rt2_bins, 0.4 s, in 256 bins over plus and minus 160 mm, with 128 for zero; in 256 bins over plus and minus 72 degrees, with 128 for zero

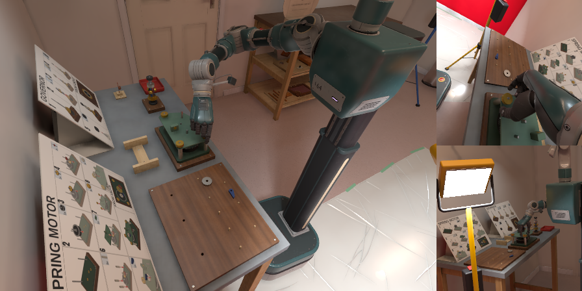R 427 -135 94, 0 0 -100, 29 96 0, 28, tips 15 17 125, 15 77 126, 6 44 74, -10 40 66, -21 39 59. Base. Camera 658 470 671, -30 -65 -70, -93 36 7

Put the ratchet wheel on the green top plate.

0 128 128 128 128 128 128 65 128 108 126 128 146 126 128 128 128 128 128 128 128 128 128 128 128 128
